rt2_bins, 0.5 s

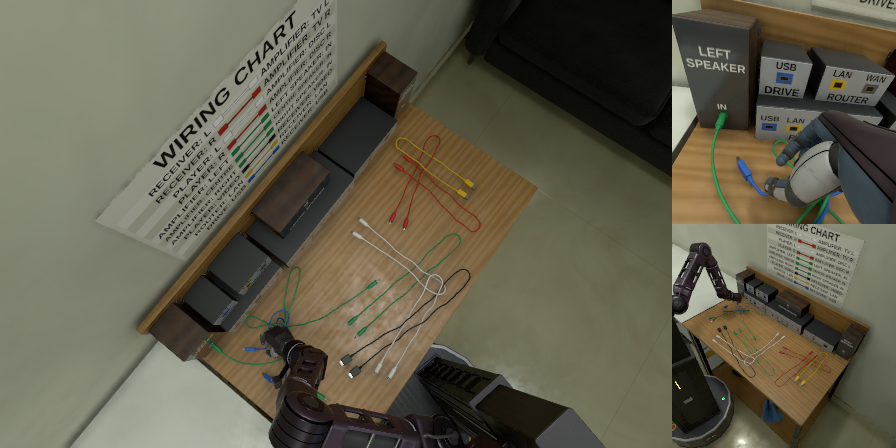R 262 -543 79, 50 -7 -87, -14 -99 0, 7, tips 13 25 104, 13 53 106, 5 37 63, -8 34 56, -18 33 50. Base. Camera 81 -462 1240, -15 -19 -97, -79 62 0

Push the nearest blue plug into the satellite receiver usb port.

0 131 122 117 128 128 66 232 128 128 128 128 128 128 128 128 128 128 128 128 128 128 128 128 128 128
